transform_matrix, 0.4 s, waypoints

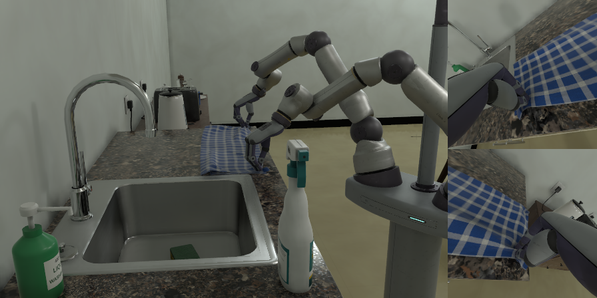R 146 -768 928, 2 -1 -100, 62 -78 2, 0, tips 16 39 136, 22 51 137, 6 54 138, -12 53 134. L 461 -291 928, 5 -2 -100, -94 33 -6, 0, tips 14 -47 137, 23 -53 138, 6 -54 138, -12 -53 134. Camera 1336 766 1387, -55 -78 -28, -81 58 -3
right matrix: 0.781 0.625 0.017 0.146 0.625 -0.781 -0.014 -0.768 0.004 0.021 -1.000 0.928; gripper: 0.000; thumb: 0.016 0.039 0.136; index: 0.022 0.051 0.137; middle: 0.006 0.054 0.138; ring: -0.012 0.053 0.134
left matrix: -0.333 -0.941 0.053 0.461 -0.943 0.333 -0.017 -0.291 -0.001 -0.055 -0.998 0.928; gripper: 0.000; thumb: 0.014 -0.047 0.137; index: 0.023 -0.053 0.138; middle: 0.006 -0.054 0.138; ring: -0.012 -0.053 0.134

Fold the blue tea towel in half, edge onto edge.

right matrix: 0.781 0.624 0.018 0.147 0.624 -0.781 -0.013 -0.769 0.006 0.022 -1.000 0.932; thumb: 0.021 0.074 0.119; index: 0.020 0.031 0.126; middle: 0.005 0.042 0.131; ring: -0.012 0.054 0.134
left matrix: -0.337 -0.940 0.052 0.462 -0.942 0.336 -0.019 -0.290 0.001 -0.055 -0.998 0.932; thumb: 0.021 -0.084 0.117; index: 0.021 -0.031 0.127; middle: 0.005 -0.042 0.131
